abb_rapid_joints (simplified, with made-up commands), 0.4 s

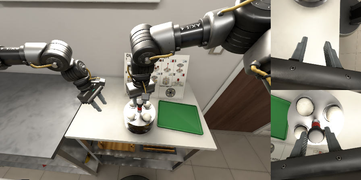R joints 116 -2 -105 100 -70 23 166, 451 16 187, 0 0 -100, -45 89 0, 39. L joints 108 45 -108 120 -61 18 -116, 446 211 143, -8 -34 -94, -97 24 0, 38. Torso joints 744. Base. Camera 132 8 583, 71 7 -70, 9 -100 0
T_ROB_R: MoveAbsJ [116.4,-2.3,-105.1,100.2,-69.5,23.1,166.2], v10, fine, tool0;
T_ROB_R: g_MoveTo 39.0;
T_ROB_L: MoveAbsJ [108.0,45.4,-107.9,120.0,-61.2,18.2,-116.5], v10, fine, tool0;
T_ROB_L: g_MoveTo 38.3;
Set_torso [744.2];
Set_base [0.0,0.0,0.0];

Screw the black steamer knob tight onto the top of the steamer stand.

T_ROB_R: MoveAbsJ [117.1,-2.3,-105.9,100.7,-68.3,23.4,155.7], v10, fine, tool0;
T_ROB_R: g_MoveTo 43.6;
Set_base [0.1,0.0,0.0];
